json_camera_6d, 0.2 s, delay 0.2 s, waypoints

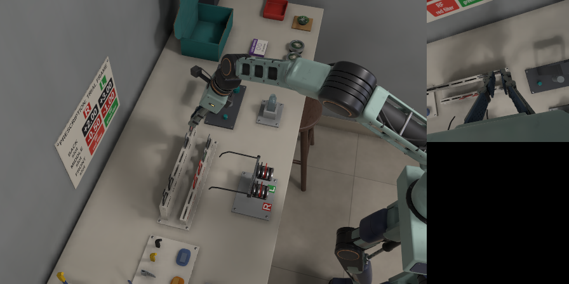R -55 -73 1410, -42 44 79, 26 -78 57, 17. Camera 1247, 0 -59 -80
{"arm": {"position": [-0.055, -0.073, 1.410], "rotation": [-0.870, -0.447, -0.208, 0.263, -0.778, 0.571], "gripper": 0.017}}

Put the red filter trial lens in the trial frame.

{"arm": {"position": [-0.010, -0.065, 1.340], "rotation": [-0.868, -0.453, -0.202, 0.272, -0.775, 0.570], "gripper": 0.012}}
